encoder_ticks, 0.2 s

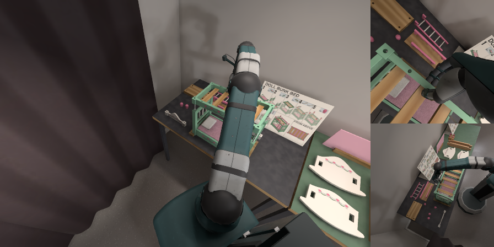R joints 43 54 48 75 23, 545 -418 331, -21 52 -83, 35 -75 -56, 16, tips 15 30 124, 21 60 125, 4 62 126. Torso joints 727. Base. Camera 9 138 895, 57 -29 -77, -45 -89 0
2540,2660,2591,2903,2306,16,15,30,124,21,60,125,4,62,126,727,0,0,2048

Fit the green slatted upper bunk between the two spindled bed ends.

2544,2661,2581,2918,2297,2,18,42,120,21,54,123,5,55,123,728,0,0,2048
